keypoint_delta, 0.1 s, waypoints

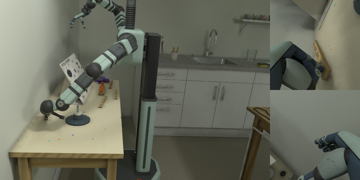R -430 155 1927, 0 100 0, -100 0 -7, 81, tips 13 -10 103, 18 89 104, 3 90 105, -11 90 102. L -459 601 1244, -37 88 30, 14 37 -92, 0, tips 17 -37 68, 14 -40 105, 5 -37 63, -8 -34 56. Base. Camera 620, 2 31 95, 100 -7 0

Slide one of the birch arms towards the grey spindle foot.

R500500500 L498502499502500500502500500t501500500i499501500m500499500r500500500 B500500500
